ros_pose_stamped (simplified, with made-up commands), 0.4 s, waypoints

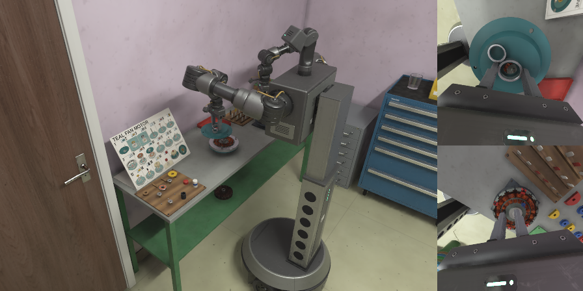R 449 -367 184, 0 1 -100, 73 -68 -1, 19. L 484 87 190, -1 0 -100, 94 -33 -1, 49. Base. Camera -487 1381 1121, 50 -67 -55, -80 -59 0
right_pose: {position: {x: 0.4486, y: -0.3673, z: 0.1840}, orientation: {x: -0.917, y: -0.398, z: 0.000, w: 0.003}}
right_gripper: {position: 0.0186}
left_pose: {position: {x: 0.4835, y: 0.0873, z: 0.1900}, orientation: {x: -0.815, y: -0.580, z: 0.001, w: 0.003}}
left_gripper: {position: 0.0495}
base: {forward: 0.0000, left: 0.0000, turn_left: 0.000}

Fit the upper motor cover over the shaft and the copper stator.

right_pose: {position: {x: 0.4481, y: -0.3674, z: 0.1845}, orientation: {x: -0.917, y: -0.398, z: 0.000, w: 0.003}}
left_pose: {position: {x: 0.4855, y: 0.0545, z: 0.2030}, orientation: {x: -0.669, y: -0.743, z: 0.002, w: 0.000}}
left_gripper: {position: 0.0396}
